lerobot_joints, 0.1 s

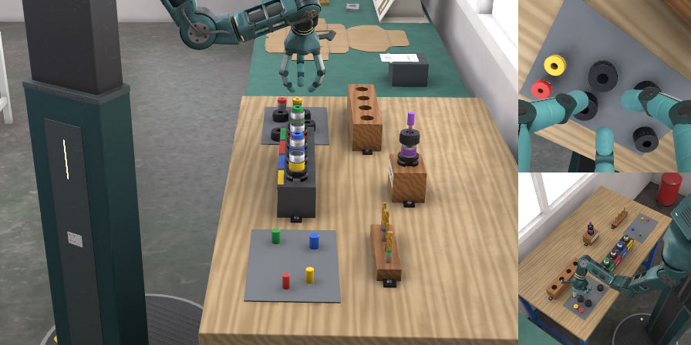R joints 54 23 86 41 -104 104, 386 -304 101, -1 0 -100, -83 -56 1, 36, tips 0 -26 152, 23 13 152, -23 13 152. Torso joints 796. Base. Camera -1470 -1361 849, 76 49 -42, 54 -84 -1
{"j1.pos": 53.9, "j2.pos": 22.9, "j3.pos": 86.3, "j4.pos": 40.9, "j5.pos": -103.6, "j6.pos": 104.1, "grip.pos": 25, "thumb_x.pos": 0.0, "thumb_y.pos": -26.4, "thumb_z.pos": 151.8, "index_x.pos": 23.0, "index_y.pos": 13.3, "index_z.pos": 152.2, "middle_x.pos": -23.0, "middle_y.pos": 13.3, "middle_z.pos": 152.1, "t1.pos": 795.7, "forward.pos": 0.0, "left.pos": 0.0, "turn_left.pos": 0.0}

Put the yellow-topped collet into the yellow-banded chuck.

{"j1.pos": 47.9, "j2.pos": 23.8, "j3.pos": 81.2, "j4.pos": 40.3, "j5.pos": -100.5, "j6.pos": 101.0, "grip.pos": 25, "thumb_x.pos": 0.0, "thumb_y.pos": -25.6, "thumb_z.pos": 151.8, "index_x.pos": 22.5, "index_y.pos": 13.0, "index_z.pos": 152.2, "middle_x.pos": -22.4, "middle_y.pos": 13.0, "middle_z.pos": 152.0, "t1.pos": 795.7, "forward.pos": 0.1, "left.pos": 0.0, "turn_left.pos": 0.0}
